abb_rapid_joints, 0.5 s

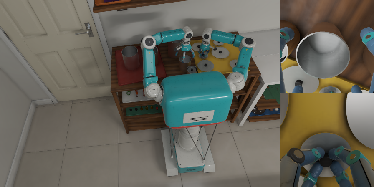R joints 95 56 -73 95 98 -91 -30, 512 -198 26, 0 0 -100, 0 100 0, 16, tips 0 -15 124, 12 0 124, 0 15 124, -19 0 123. L joints 129 32 -88 87 123 -84 -31, 418 -13 132, 0 1 -100, 34 94 1, 117, tips 0 65 123, 65 0 123, 0 -65 124, -65 0 124. Torso joints 251. Base. Camera -740 289 1267, 60 5 -80, -6 -99 -11
T_ROB_R: MoveAbsJ [95.3,55.9,-72.8,95.1,98.1,-91.2,-30.1], vmax, fine, tool0;
T_ROB_R: g_MoveTo 16.3;
T_ROB_R: Set_thumb [0.0,-14.6,123.5];
T_ROB_R: Set_index [11.9,0.0,123.7];
T_ROB_R: Set_middle [0.0,15.1,123.5];
T_ROB_R: Set_ring [-18.6,0.0,123.3];
T_ROB_L: MoveAbsJ [128.8,31.7,-87.8,87.0,123.1,-84.5,-31.3], vmax, fine, tool0;
T_ROB_L: g_MoveTo 116.8;
T_ROB_L: Set_thumb [0.0,65.1,123.1];
T_ROB_L: Set_index [64.9,0.0,123.5];
T_ROB_L: Set_middle [0.0,-65.1,123.6];
T_ROB_L: Set_ring [-65.0,0.0,123.7];
Set_torso [251.3];
Set_base [0.0,0.0,0.0];

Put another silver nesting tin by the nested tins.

T_ROB_R: MoveAbsJ [103.3,56.1,-70.1,102.6,105.6,-95.7,-19.6], vmax, fine, tool0;
T_ROB_R: g_MoveTo 0.0;
T_ROB_R: Set_thumb [0.0,14.2,101.9];
T_ROB_R: Set_index [-28.2,0.0,86.3];
T_ROB_R: Set_middle [0.0,-23.6,90.1];
T_ROB_R: Set_ring [20.5,0.0,91.5];
T_ROB_L: MoveAbsJ [131.2,38.6,-87.0,77.1,123.6,-94.6,-44.3], vmax, fine, tool0;
T_ROB_L: g_MoveTo 117.4;
T_ROB_L: Set_thumb [0.0,66.0,122.9];
T_ROB_L: Set_index [65.7,0.0,123.3];
T_ROB_L: Set_middle [0.0,-65.9,123.4];
T_ROB_L: Set_ring [-65.8,0.0,123.5];
Set_torso [250.0];
Set_base [0.1,0.0,0.0];
